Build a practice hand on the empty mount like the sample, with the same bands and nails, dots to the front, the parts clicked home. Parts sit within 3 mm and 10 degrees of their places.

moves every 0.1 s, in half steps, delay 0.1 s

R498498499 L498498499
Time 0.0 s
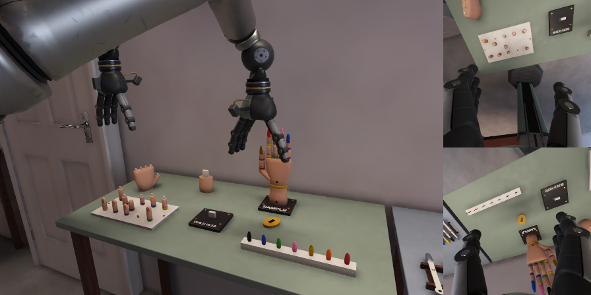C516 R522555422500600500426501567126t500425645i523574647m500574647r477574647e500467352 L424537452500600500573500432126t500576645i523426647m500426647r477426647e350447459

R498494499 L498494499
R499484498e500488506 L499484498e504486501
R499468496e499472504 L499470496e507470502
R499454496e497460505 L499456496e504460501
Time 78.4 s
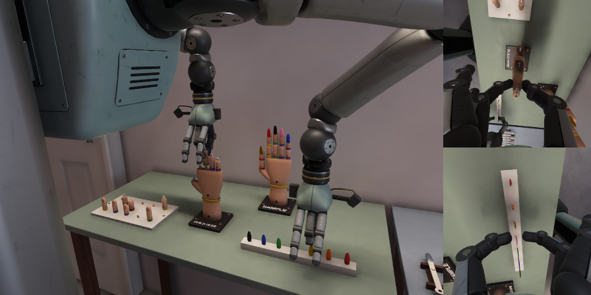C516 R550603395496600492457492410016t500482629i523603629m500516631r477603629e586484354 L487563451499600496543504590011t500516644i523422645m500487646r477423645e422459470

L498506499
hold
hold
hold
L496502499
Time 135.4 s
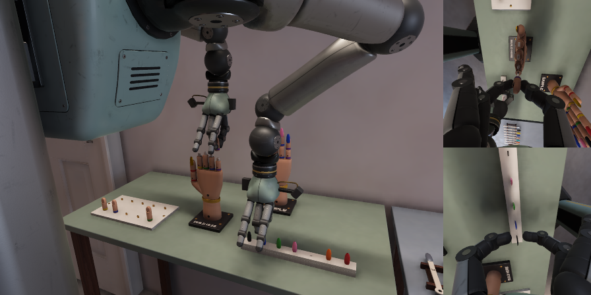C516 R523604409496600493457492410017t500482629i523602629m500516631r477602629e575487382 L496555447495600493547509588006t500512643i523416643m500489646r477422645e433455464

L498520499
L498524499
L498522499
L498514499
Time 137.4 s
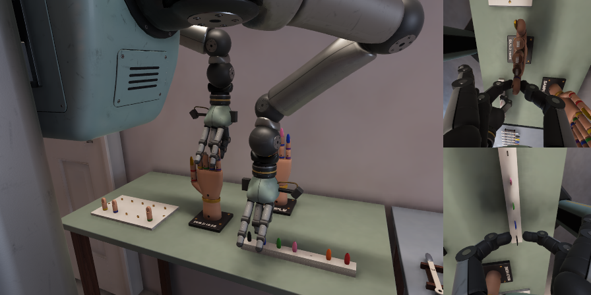C516 R523604408497600493457492410017t500482629i523602629m500516631r477602629e575487382 L497564447494600493547509588006t500511642i523416643m500488645r477422645e436460464

L494494500
hold
Lt500469481m500546465r500501500
Lt500469480i500495497m500546464
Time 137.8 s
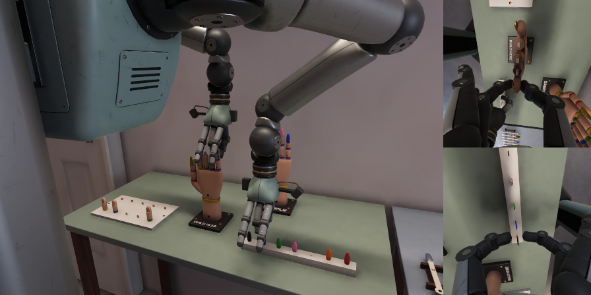C516 R523604409496600493457492410017t500482629i523602629m500516631r477602629e575487382 L497563447493600493547509588006t500511643i523416643m500488645r477422645e435460464

L496496499t500467478m500548461
R498500499 Lt500474485i500497498m500539474
R498512499 Lt500491496i500501501m500515494
R497522497500498500500t500502500m500498500 Lt500501500i500503502m500500501
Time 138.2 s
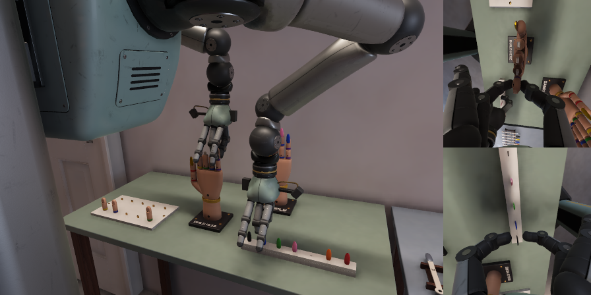C516 R523604409496600493457492410017t500482629i523602629m500516631r477602629e575487382 L497563447493600493547509588006t500512643i523414642m500488646r477423645e435460464

R497528497t500505500m500495500 Lm500500499
R498526499m500495500 Lm500501499
R498514501t500504500m500495500
R498504499t500504500m500495500 Li500497498m500501500r500495498
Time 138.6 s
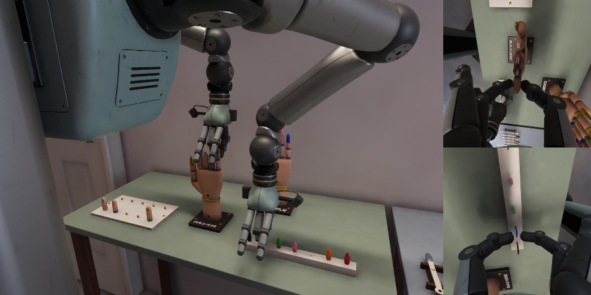C516 R523610409496600493458492410007t500486629i523602629m500511631r477602629e574491383 L496563447493600493547509588011t500514644i523416643m500486646r477423645e435459464

Rt500504500m500495500
Rt500504500m500495500 Lm500502499
Rt500504500m500496500
Rt500500499m500499499 Lm500503499
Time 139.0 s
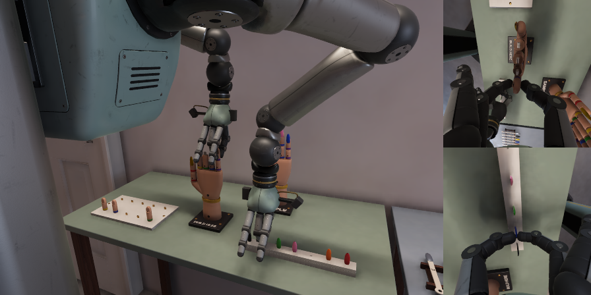C516 R523610408496600493458492410000t500490630i523602629m500507631r477602629e574491383 L496563447493600493547509588011t500514644i523415643m500486646r477419644e435459464

Rt500505495i500497503m500490493r500497502 Lt500498499
Rt500510492i500494505m500482487r500494505
Rt500514490i500494505m500478483r500494505 Lt500497499m500503499
Ri500494505r500494505
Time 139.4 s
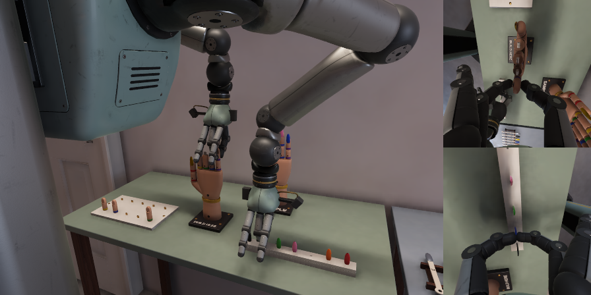C516 R523610408496600493458492410000t500491628i523599633m500506630r477598632e574491383 L496563447493600493547509588011t500514644i523415643m500486646r477419644e435459464

R498496501t500514490i500494505m500478483r500494505 L498494499t500500499m500501499
R498484501i500493505r500493505 L496476499t500504500i500494496m500497499r500496498
R497468503i500494504r500493504 L492452500t500508500i500490494m500494499r500488493
R487454512i500496503r500494504 L478430502t500509501i500486490m500493500r500486492e473452501
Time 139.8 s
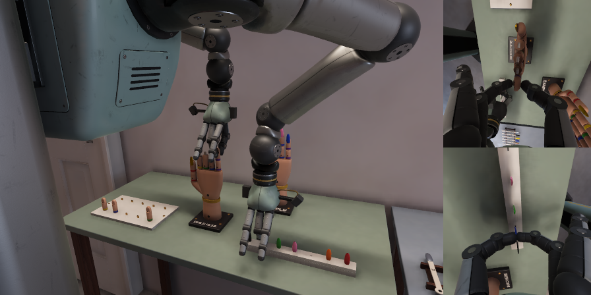C516 R523608409496600493458492410000t500491629i523591638m500506630r477591638e574490382 L496560447493600493547509588014t500516644i523414642m500484645r477416643e435458464

R477442521i500495503r500493504 L460420505t500506501i500491493m500495501r500487491e456430500
R468430534i500496502r500493504 L433436512i500493494r500490492e438432502
R460420544i500498501r500496502 L411466516500500500500i500494495r500493494
R458418551i500497501r500497501 L401496517501500498500
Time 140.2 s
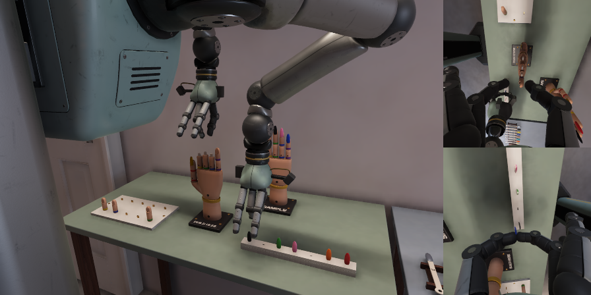C516 R518594415496600493458492410000t500491629i523586642m500506630r477583643e573484386 L486545449494600494547509588027t500523644i523402633m500479646r477401632e425445465

R458420551i500496502r500497501e472452543 L401520519i500497497
R458418551e469450540 L403536516501500498500i500499499
R458420549i500496502r500497501e465452539 L409544515i500499499r500499499
R458420549e461448538 L410548512502498499500i500496497e424536517
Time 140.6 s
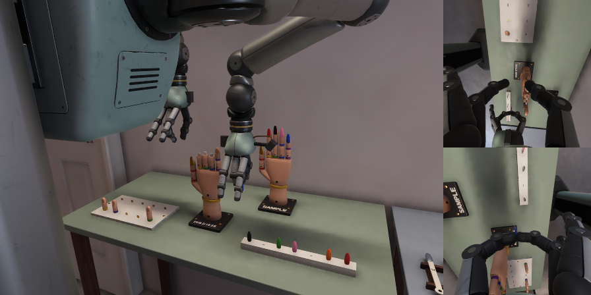C516 R509577426497600493458492410000t500491629i523582643m500506630r477580644e568473394 L465551454496600495547507588027t500523644i523400632m500479646r477398630e404446470

R458420551e452432538 L413552514504498499500i500497497
R457422553e451434534 L414558513i500499499
R456426552i500498501e452448530 L417558515501500498500
R461438546e455456525 L418560512503500497500
